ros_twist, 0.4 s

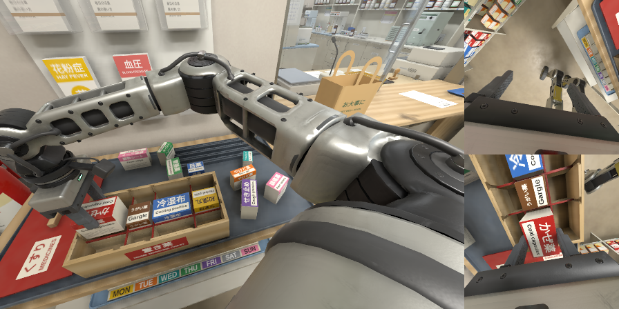R 465 5 119, 0 -1 -100, -87 50 -1, 55. L 289 350 196, 0 0 -100, 17 -99 0, 110. Base. Head -46 41. Camera 99 -61 466, 53 -55 -65, -72 -69 0

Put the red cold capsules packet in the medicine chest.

right_twist: {linear: {x: -0.001, y: -0.001, z: -0.104}, angular: {x: 0.00, y: 0.00, z: 0.00}}
right_gripper: {position: 0.052}
left_twist: {linear: {x: 0.000, y: 0.000, z: 0.000}, angular: {x: 0.00, y: 0.00, z: 0.00}}
left_gripper: {position: 0.110}
cmd_vel: {linear: {x: 0.000, y: 0.000}, angular: {z: 0.000}}
head: {pan: 0.00, tilt: 0.00}
